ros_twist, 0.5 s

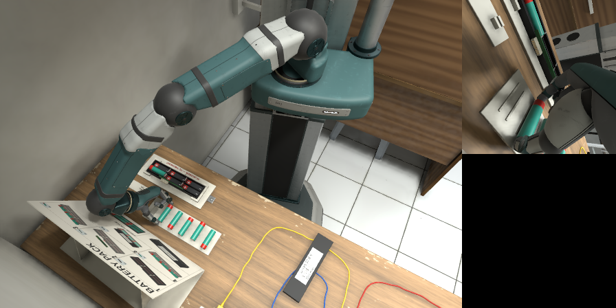R 369 -337 821, 14 43 -89, -95 31 0, 40, tips 15 9 124, 15 84 125, 7 44 71. Base. Camera 756 -7 1832, -54 -14 -83, -22 98 -2

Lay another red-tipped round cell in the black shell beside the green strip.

twist: {linear: {x: 0.000, y: 0.000, z: 0.017}, angular: {x: 0.00, y: -0.02, z: 0.00}}
gripper: {position: 0.025}
thumb: {thumb_x: 0.000, thumb_y: 0.000, thumb_z: 0.000}
index: {index_x: 0.000, index_y: 0.000, index_z: 0.000}
middle: {middle_x: 0.000, middle_y: 0.000, middle_z: -0.009}
cmd_vel: {linear: {x: 0.000, y: 0.000}, angular: {z: 0.000}}
